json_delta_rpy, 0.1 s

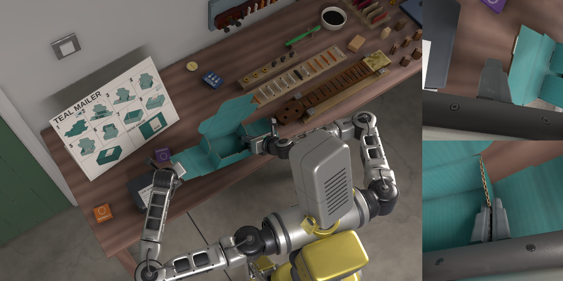R 486 43 30, 69 41 -60, 21 -90 -37, 2. L 404 349 102, 41 -25 -88, 22 -91 36, 0. Base. Camera -226 448 1638, 42 -15 -90, -33 -94 1

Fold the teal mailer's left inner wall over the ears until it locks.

{"right": {"grip": 0.00}, "left": {"position": {"x": 1.1, "y": -4.0, "z": 6.5}, "rotation": {"roll": -0.5, "pitch": -0.2, "yaw": 0.0}}}
